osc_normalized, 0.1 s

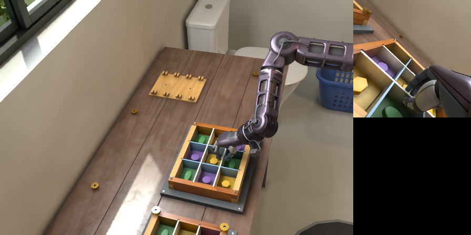R 515 65 62, 15 0 -99, 99 2 15, 9, tips 13 29 104, 19 50 105, 5 51 106, -8 34 53, -18 33 46. Base. Camera 308 958 1076, 28 -69 -67, -95 -31 -7

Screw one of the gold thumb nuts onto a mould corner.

[-0.002, 0.003, 0.001, 0.000, 0.000, 0.000, 0.77, 0.000, 0.000, 0.000, 0.000, 0.000, 0.000, 0.000, 0.000, 0.000, 0.000, -0.003, 0.007, 0.000, 0.000, 0.000, 0.000, 0.000, 0.000]
